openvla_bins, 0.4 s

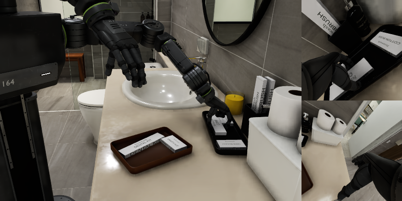R -57 -52 548, -1 92 38, 78 24 -57, 81, tips 13 -10 103, 18 89 104, 3 90 105, -11 90 102, -24 88 86. L 250 92 950, -1 92 38, -100 -1 -1, 44, tips 13 -11 104, 20 -67 105, 5 -67 105, -9 -34 55, -18 -33 50. Camera 1249, 1 -92 -38

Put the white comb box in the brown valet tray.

128 128 128 128 128 128 255 128 128 128 128 128 128 128 128 128 128 128 128 128 128 128 128 128 128 128 128 128 119 128 124 128 128 132 128 128 131 128 128 128 128 128 128 128
